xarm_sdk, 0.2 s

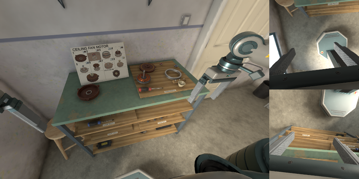R 349 -445 1063, -1 10 -99, 5 99 10, 128. L 356 282 1138, 0 0 -100, 0 -100 0, 128. Base. Camera 131 -25 1451, 68 -21 -70, -29 -96 0
right.set_servo_cartesian([348.8, -445.4, 1063.1, 174.3, -1.1, 177.2])
right.set_gripper_position(850)
left.set_servo_cartesian([356.5, 281.8, 1137.8, -179.9, 0.1, 0.0])
left.set_gripper_position(850)
base.move(0.0, 0.0, 0.0)

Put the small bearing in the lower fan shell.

right.set_servo_cartesian([354.2, -441.6, 1067.2, 176.5, -0.7, 178.7])
left.set_servo_cartesian([356.4, 282.0, 1137.9, -179.9, 0.0, 0.0])
